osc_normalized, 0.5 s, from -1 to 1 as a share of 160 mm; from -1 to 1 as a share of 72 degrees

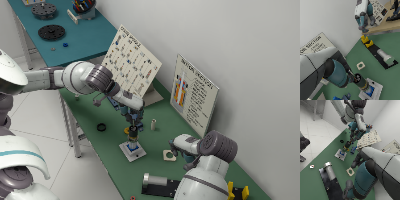R 640 -286 218, 0 1 -100, 4 100 1, 27, tips 24 25 133, 25 91 135, 9 54 93. L 599 -11 198, 10 -8 -99, -81 57 -13, 0, tips 21 -49 152, 25 -67 154, 9 -56 79. Base. Camera 162 -707 1143, 42 57 -70, 84 -54 7

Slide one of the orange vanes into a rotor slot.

[0.000, 0.000, 0.000, 0.000, 0.000, 0.000, 0.53, 0.000, 0.000, 0.000, 0.000, 0.000, 0.000, 0.000, 0.000, 0.000, -0.005, 0.001, -0.036, 0.000, 0.000, 0.000, 1.00, 0.000, 0.000, 0.000, 0.000, 0.000, 0.000, 0.000, 0.000, 0.000, 0.000, 0.000, 0.000]
